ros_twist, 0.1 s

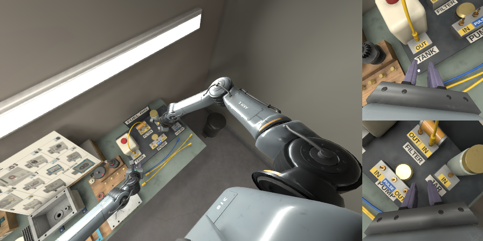R 548 -138 66, 30 26 -92, 82 -56 12, 28. L 447 140 58, 55 -18 -81, -61 -75 -25, 28. Base. Camera 205 -40 920, 31 -27 -91, -67 -75 0

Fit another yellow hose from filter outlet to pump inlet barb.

right_twist: {linear: {x: -0.153, y: -0.083, z: -0.008}, angular: {x: -0.54, y: 0.27, z: 0.19}}
right_gripper: {position: 0.028}
left_twist: {linear: {x: -0.089, y: 0.032, z: -0.014}, angular: {x: 0.50, y: 0.35, z: -0.38}}
left_gripper: {position: 0.028}
cmd_vel: {linear: {x: 0.000, y: 0.000}, angular: {z: 0.00}}
